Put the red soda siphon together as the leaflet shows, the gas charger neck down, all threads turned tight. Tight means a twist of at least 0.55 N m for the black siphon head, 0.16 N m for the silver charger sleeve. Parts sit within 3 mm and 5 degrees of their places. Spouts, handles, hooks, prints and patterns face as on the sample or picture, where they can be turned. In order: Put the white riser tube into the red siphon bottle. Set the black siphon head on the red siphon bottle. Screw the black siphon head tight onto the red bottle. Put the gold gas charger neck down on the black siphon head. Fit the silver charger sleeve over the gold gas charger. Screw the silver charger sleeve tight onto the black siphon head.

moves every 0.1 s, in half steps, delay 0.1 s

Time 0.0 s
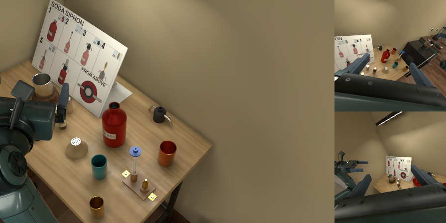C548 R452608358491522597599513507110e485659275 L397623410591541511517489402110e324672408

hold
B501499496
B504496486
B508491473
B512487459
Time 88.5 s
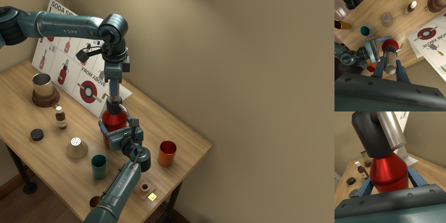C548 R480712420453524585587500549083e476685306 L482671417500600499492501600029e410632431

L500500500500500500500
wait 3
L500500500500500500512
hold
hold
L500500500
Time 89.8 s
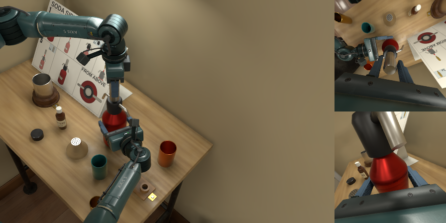C548 R480712420452524585587500549083e476685306 L482671417500600500460500592041e410632431

L500500500500390500500
L500500500498390499500
L500500500498390499500
L500500500498388499500
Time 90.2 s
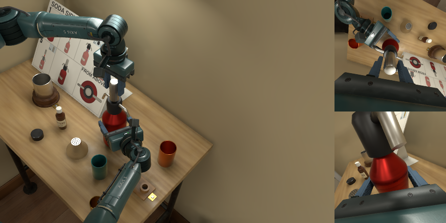C548 R480712420452524585587500549083e476685306 L482671417500600500406500534041e410632431

L500500500500390500500
L500500500500388500500
L500500500500388500500
L500500500498388499500e500494500
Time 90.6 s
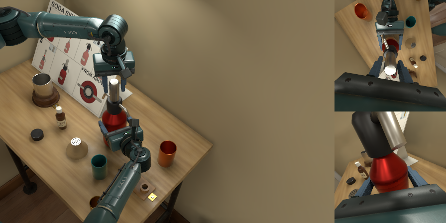C548 R480713420452524585587500549083e476685306 L482671417500600500410500456041e410632431

L498500499498388499500
L500500500500388500500
L500500500500388500500
L500500500501388498500
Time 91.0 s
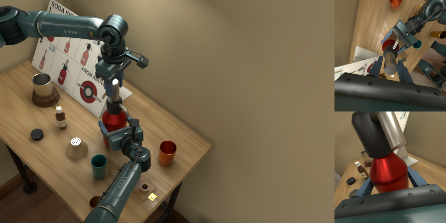C548 R480712420452524585587500549083e476685306 L482671417499600500471500404041e410631431

L500498500501390498500
L500500500498390499500
L500500500498390499500
L500500500500390500500
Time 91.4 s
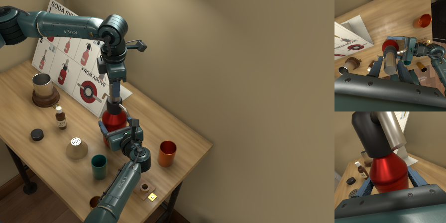C548 R480713420452524585587500549083e476685306 L482671417500600500550500413041e410632431

L500500500500388500500
L500500500500388500500e496490500
L498500499500396500500
L500498500500434500500
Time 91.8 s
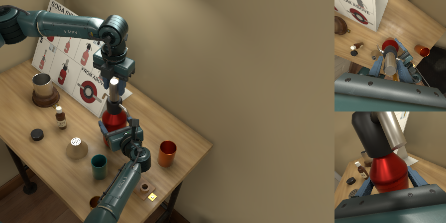C548 R480712420452524585587500549083e476685306 L482671417500600500597500475041e410630431

L500500500500474500500
hold
hold
L500500500500500500478
hold
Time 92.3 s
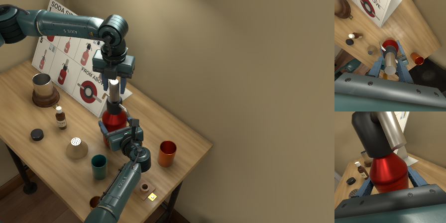C548 R480713420452524585587500549083e476685306 L482671417500600500599500486040e410630431

hold
hold
hold
hold
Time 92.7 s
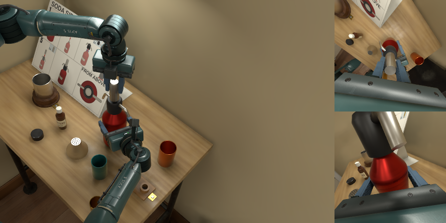C548 R480713420452524585587500549083e476685306 L482671417500600500599500486029e410630431

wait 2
L498500499500522500500
L498502499500560500500
L500504500500586500500
L500506500500594500500
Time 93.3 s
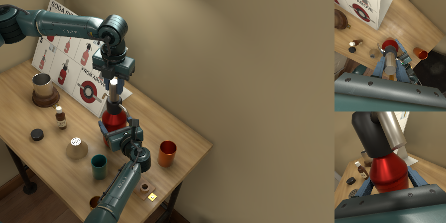C548 R480712420453524585587500549083e476685306 L482671417500600500588500452029e410631431

L500506500500598500500
L500504500502598501500
L500504500502598501500
L500504500502596501500
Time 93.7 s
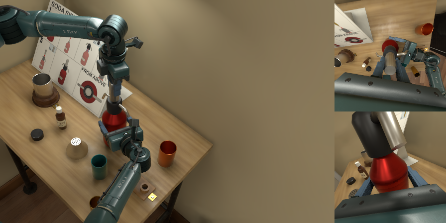C548 R480712420453524585587500549083e476685306 L482671417500600500534500406029e410631431

L499504502502596501500
L499504502502596501500
L499504502502596501500
L499504502502596501500
